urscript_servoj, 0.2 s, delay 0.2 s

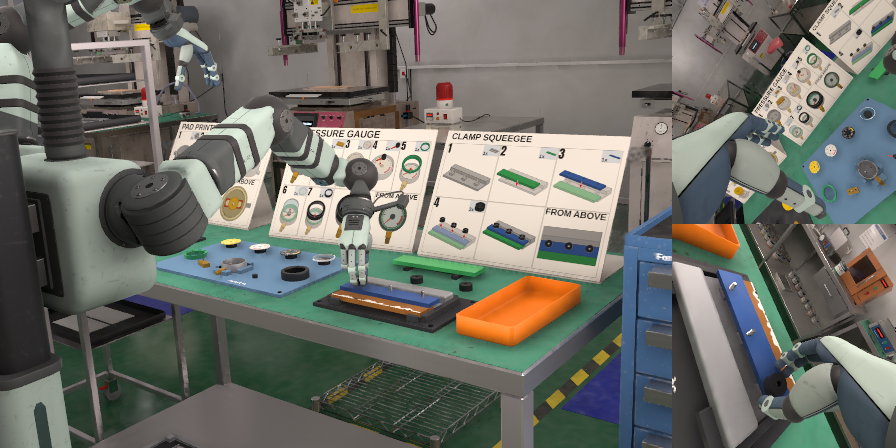R joints 116 -10 4 65 69 -80 99, 486 -244 849, 1 0 -100, -90 -44 0, 34, tips 13 16 104, 20 63 105, 5 63 105, -8 34 55. L joints 170 17 56 86 75 -42 -28, 443 124 1218, 0 0 -100, -100 0 0, 81, tips 13 10 103, 18 -89 104, 3 -89 105, -11 -90 102. Torso joints 627. Base. Camera -610 -1126 1298, 74 63 -24, 64 -77 -6
servoj([2.0263, -0.1675, 0.0761, 1.1304, 1.2083, -1.3972, 1.7211]) # right
rq_move(146) # right
set_thumb([0.013, 0.016, 0.104]) # right
set_index([0.020, 0.063, 0.105]) # right
set_middle([0.005, 0.063, 0.105]) # right
set_ring([-0.008, 0.034, 0.055]) # right
servoj([2.9609, 0.2933, 0.9816, 1.4975, 1.3021, -0.7253, -0.4826]) # left
rq_move(0) # left
set_thumb([0.013, 0.010, 0.103]) # left
set_index([0.018, -0.089, 0.104]) # left
set_middle([0.003, -0.089, 0.105]) # left
set_ring([-0.011, -0.090, 0.102]) # left
set_torso([0.627])
set_base([0.000, 0.000, 0.0000])

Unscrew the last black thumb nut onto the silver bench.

servoj([1.9695, 0.0753, 0.2142, 0.9778, 1.2413, -1.6182, 2.3586]) # right
set_middle([0.005, 0.063, 0.106]) # right
servoj([2.9613, 0.2970, 0.9833, 1.5027, 1.3022, -0.7234, -0.4802]) # left
set_base([0.000, 0.000, -0.0002])
